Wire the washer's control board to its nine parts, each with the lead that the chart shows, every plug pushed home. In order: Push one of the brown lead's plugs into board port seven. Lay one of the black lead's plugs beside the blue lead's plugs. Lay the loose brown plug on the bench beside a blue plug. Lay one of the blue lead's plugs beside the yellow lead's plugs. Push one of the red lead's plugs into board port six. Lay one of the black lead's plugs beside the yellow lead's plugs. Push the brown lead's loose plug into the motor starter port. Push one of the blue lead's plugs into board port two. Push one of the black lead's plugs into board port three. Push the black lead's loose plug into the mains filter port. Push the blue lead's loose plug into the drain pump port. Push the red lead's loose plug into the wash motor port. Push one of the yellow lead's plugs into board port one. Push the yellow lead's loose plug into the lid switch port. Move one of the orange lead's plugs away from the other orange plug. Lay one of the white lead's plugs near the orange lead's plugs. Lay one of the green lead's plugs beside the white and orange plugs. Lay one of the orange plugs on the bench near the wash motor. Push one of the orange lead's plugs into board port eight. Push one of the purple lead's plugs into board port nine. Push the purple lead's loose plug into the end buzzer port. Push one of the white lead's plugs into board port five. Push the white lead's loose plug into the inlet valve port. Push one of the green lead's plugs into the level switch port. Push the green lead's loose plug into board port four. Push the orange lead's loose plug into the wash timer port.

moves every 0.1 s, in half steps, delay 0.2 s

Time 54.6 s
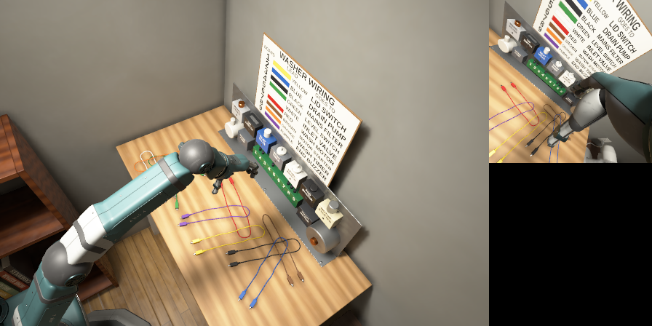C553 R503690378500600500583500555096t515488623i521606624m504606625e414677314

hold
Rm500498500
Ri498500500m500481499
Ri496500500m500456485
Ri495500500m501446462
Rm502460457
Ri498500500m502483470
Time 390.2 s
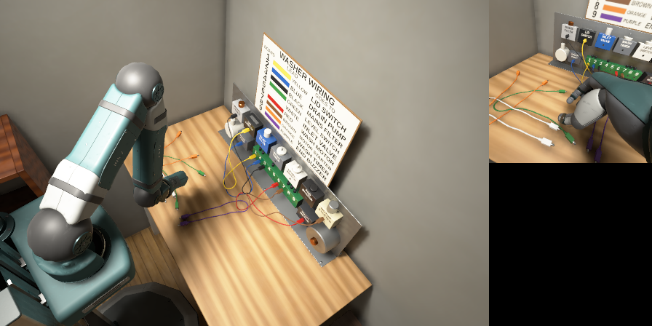C553 R450750414474586543586500551015t515526624i515568626m506543574e449620392

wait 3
R500500500
hold
hold
R497518505496496498500i500499500
R493536510495492496500
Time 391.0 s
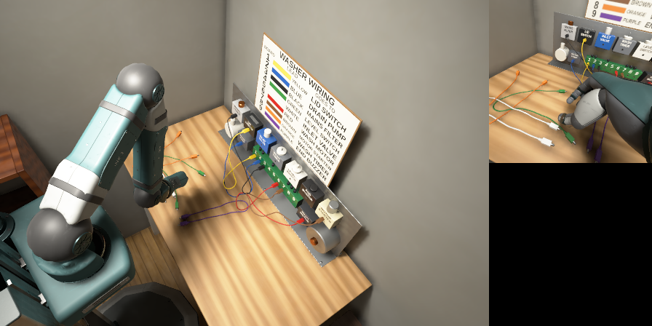C553 R450750414474586543586500551015t515526624i515568626m506543574e449620392

R490556517492486494500
R485568522490484493500
R485572522490484493500
R490566517494486495500
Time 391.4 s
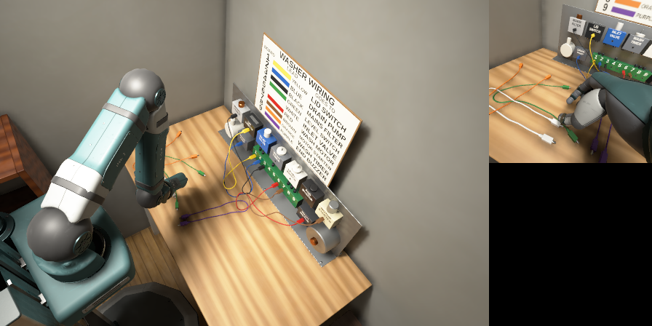C553 R449759417474589537582500557015t515526624i515568626m506543574e449626394

R493558510495492496500
R496550503
R500540500
R501528498500500500500
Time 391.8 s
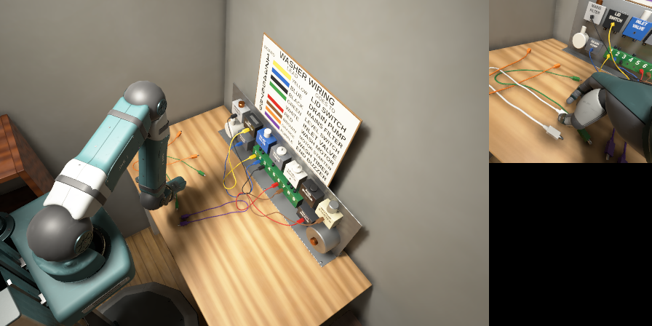C553 R447774420474591531577500564015t515526624i515568626m506543574e447641400

R501514498
hold
hold
Rt500504500i500495500
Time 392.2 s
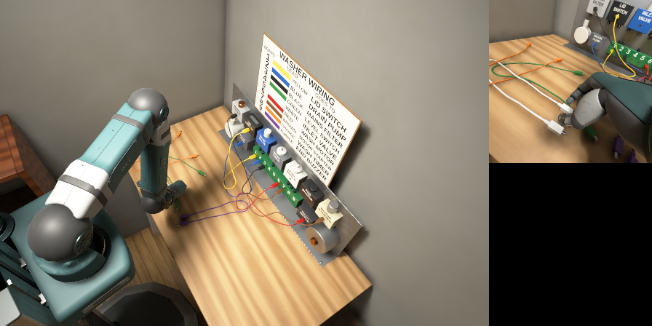C553 R447778420474591531577500564015t515526624i515568626m506543574e447645400

hold
Rt500504500i500494500
R500500500t500504500i500494500
Ri501494500
Rt500504500i501494500
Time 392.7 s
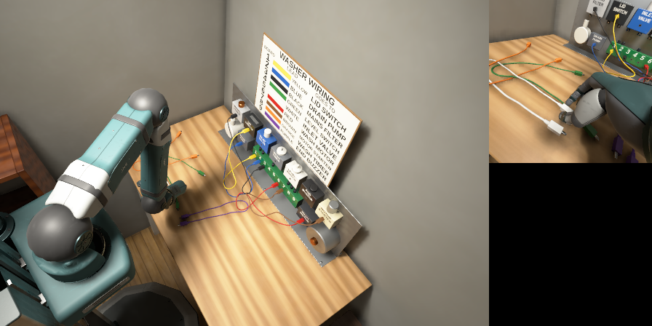C553 R447778420474591531577500564007t515531624i515561626m506543574e447645400

Rt500504500i501493500
Rt499500500i500495499
Rt500508498i501490497m500500499
Rt501516496i503484494m500500497
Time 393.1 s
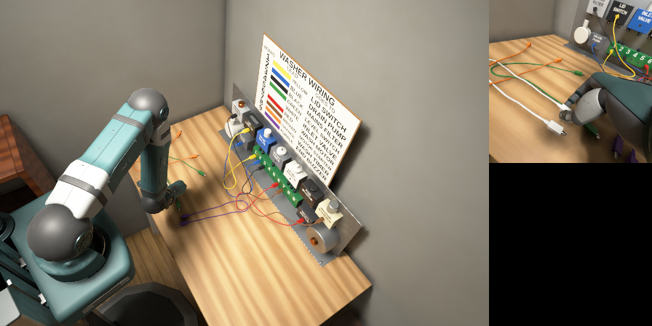C553 R447778420474591531577500564003t515532625i516556627m506543574e447645400

Rt501516496
Rt501519495i502486495m500500497
Rt502522494i502484494m500500497
Rt502523493i502482493m500500497
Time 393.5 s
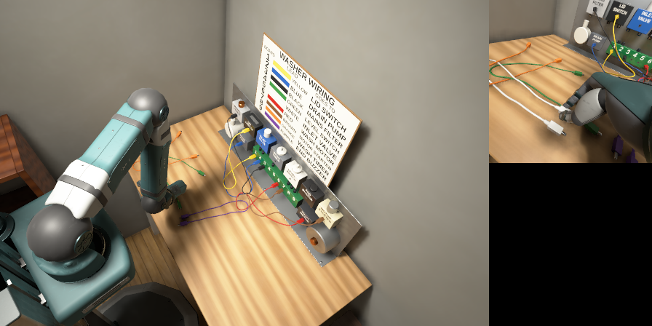C553 R447777420474591531577500564002t514531625i518552626m506543571e447645400

Rm500500497
Rt503523493m500500497
Rm500500497
hold
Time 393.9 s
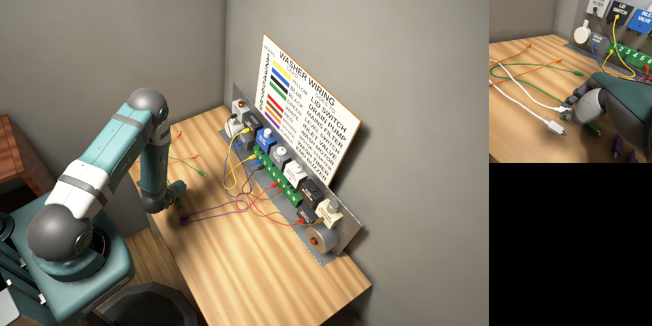C553 R447777420474591531577500564000t513532625i521551626m507544567e447645400

R503492504499498497500m500500497
R506472510495494496500
R516452527492488489500t506519495i498485494m500501498
R526442548487480485500t508513497i497490496
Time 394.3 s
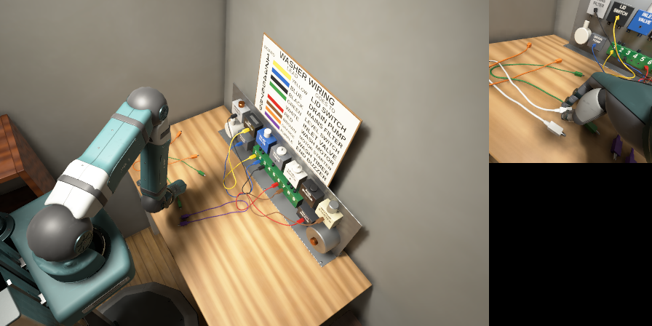C553 R447775421475592529576500565000t509534625i521551626m507544564e447641400

R537440568483474481500t509511498i497491497m500501500
R540440580481470480500t510513497i499490496
R539444587479466479500t508516496i501488496
R534450591477462478500t505514496
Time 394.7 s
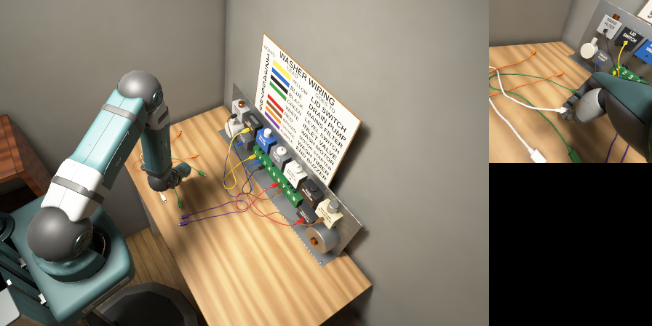C553 R454763433483597515563499577002t512532626i517553626m507545563e446625395

R523466597477458478500t503515496i502485495
R506486605479452479500t502516495i502483494
R493504609479448479500t503518494i502483493
R486510610481448480500t503520494i502482493
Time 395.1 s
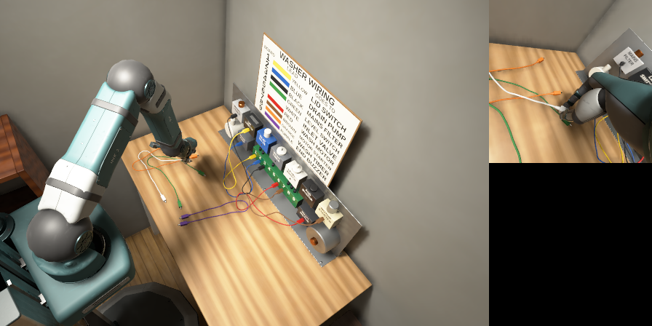C553 R460756449494600498541504591002t513532626i518553626m507545563e444620394

R484518605483450481500t504522493i503481492
R482532600484452482500
R479548592485456484500t506520494
R481560584489462486500
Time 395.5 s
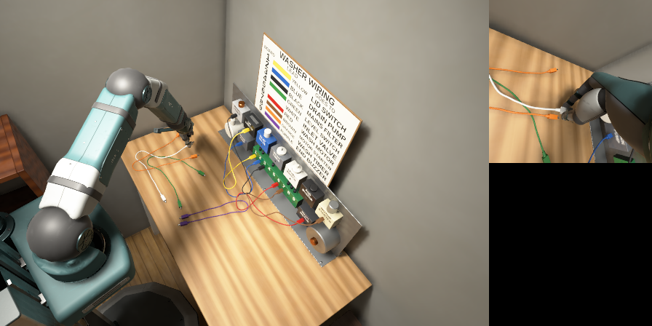C553 R458760474515598483502516599000t509533625i517553626m507545563e438635401

R491564571492470489500
R508556554495478491500
R522540539496486494500
R529526527
